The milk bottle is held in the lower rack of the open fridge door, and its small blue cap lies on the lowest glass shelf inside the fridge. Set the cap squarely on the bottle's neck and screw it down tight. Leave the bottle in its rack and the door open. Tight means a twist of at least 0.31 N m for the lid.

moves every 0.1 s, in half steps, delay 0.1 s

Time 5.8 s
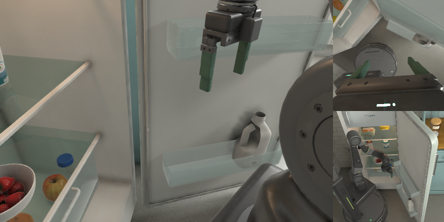C533 R531549356500600500570500571110e534416301

hold
R494506499502498500500
R484518499506496501500
R471532497513494504500
R459546495517490505494
R442560494520486511500
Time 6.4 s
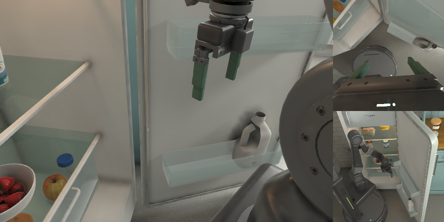C533 R525556356498600508567495574104e530417305

R426572493523482516494
R415578493526478522500
R411578494527476524495
R408576498525476526500
R401572502524474530494
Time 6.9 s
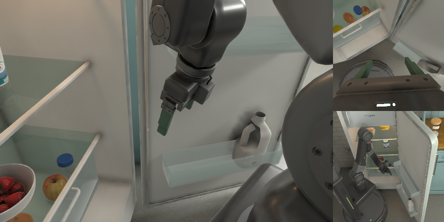C533 R505574355480594527554488583093e512426321

R399570506521470535500
R398566508515470536494
R398562508507472539500
R402556508504472542494
R410552508500470543500
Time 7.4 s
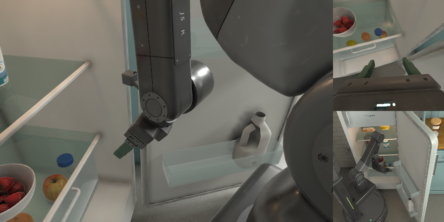C533 R478592358444578529535490593075e486456345

R414548509500470543495
R424542508499474539500
R434534506498476535494
R446526506499480531500
R460520505500484524500
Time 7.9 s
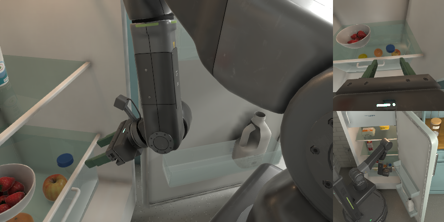C533 R456605360415551509511500599064e485487365

R472514503501488516500
R482508501502492510500
R490504500501496506500
R494500501501498504500
hold
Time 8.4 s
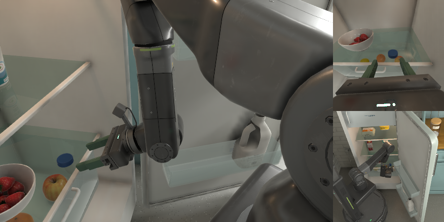C533 R451607360410543504504500600064e485493368

hold
R500500498
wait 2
R500500500
R491506506
R480514512
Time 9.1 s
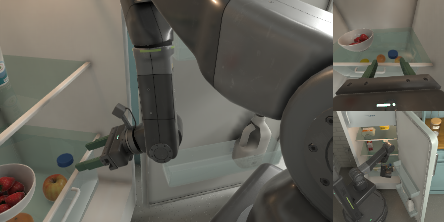C533 R450607360410543504504500600064e485494368

R466518514
R458518516
R452518513
R451516511
R460510505
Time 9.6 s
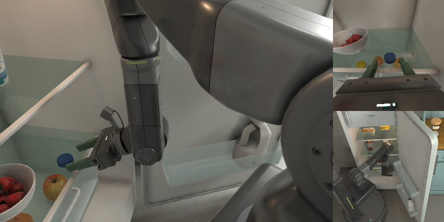C533 R440613364410543503504500600064e477498363

R472506503
R482502499
R488500500
hold
hold
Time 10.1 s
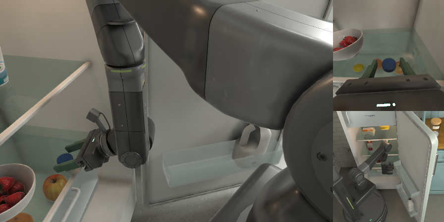C533 R433614365410543504504500600064e474499361

R500498500500500500474
hold
hold
hold
hold
hold
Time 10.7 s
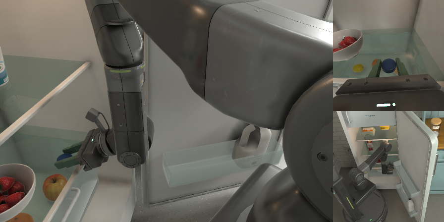C533 R433614365410543504504500600041e474499361

R502498498
R506492499500500502496
R512482498
R526476499
R536476499
R534482498
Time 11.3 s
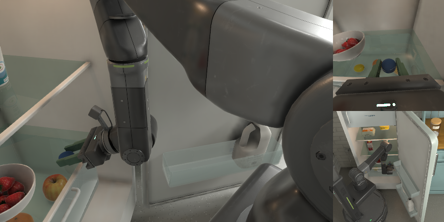C533 R436611365409542504504500600041e476497362

R524490498
R514496499
hold
hold
hold
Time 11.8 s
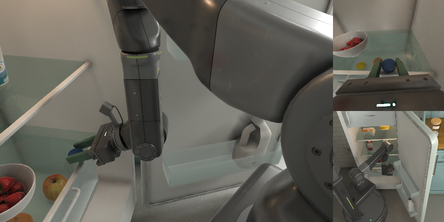C533 R442609365409542504504500600041e480494365

R514490499499502496500
R530478499501504492500
R549466501502508487500
R568460504501510486500
R591452510502512487500
R610448515503512491500
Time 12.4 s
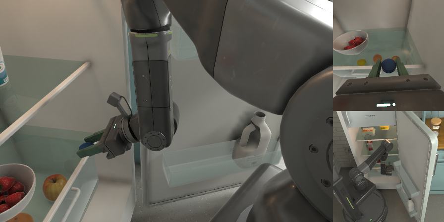C533 R452602365413549509509499600041e487484365

R622454521501510494500
R622464525499508496500
R623474531498508500500
R624482534498506502500
R623490539499504504500
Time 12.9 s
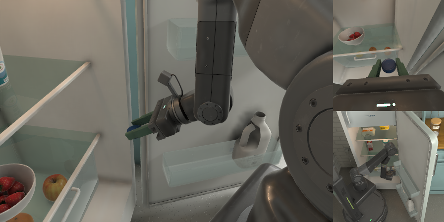C533 R484592371417554517519498598041e522471373

R623496539501504504500
R623500539501504504500
R623502541500504502500
R623504541502506502500
R623506541503506504500
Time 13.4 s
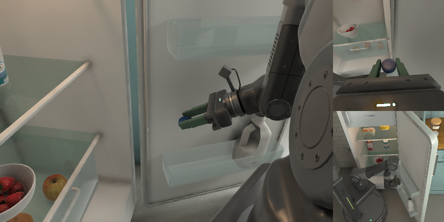C533 R522591382416551521523499597041e575471369

R622506543503504504500
R620504547502504502500
R619504550
R615502552500502500500
R601504553498502498500
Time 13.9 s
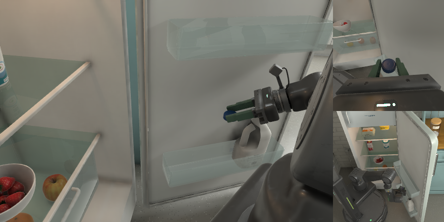C533 R552592393416549524527497596041e596475361

R585504552497500496500
R567504543497498494500
R551504535497498492500
R533504527497500492500
R521504516497500494500
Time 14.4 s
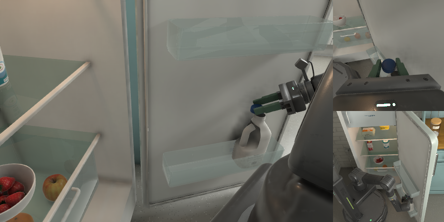C533 R575594406418553522526500597041e605481357

R512502508
R505500505500500498500
hold
hold
hold
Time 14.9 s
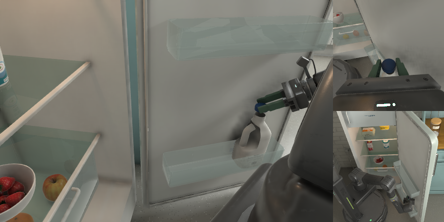C533 R578594408419555521526500597041e606482357

hold
hold
R498498498
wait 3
R500510500
R500520502
R498520502
R498512500
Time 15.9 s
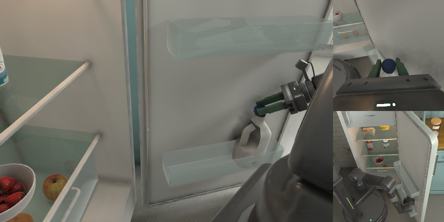C533 R577597408419555521526500597041e606484358

R500508498
R502506498
R504502499500500502500
R504500499501500506500
R504502499504500511500
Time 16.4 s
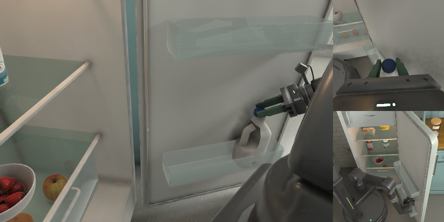C533 R578599408419554521526500597041e607486358

R502504498505500517500
R502506498503500516500
R500506500502500512500
R498506500
R498504500
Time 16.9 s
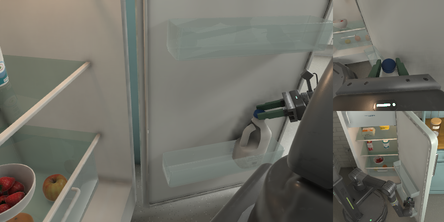C533 R578600408413543523526501597041e610494359

R498502500500510500500
R498502500500522500500
R498502502500536500500
R499502504500550500500
R499502504500556498500
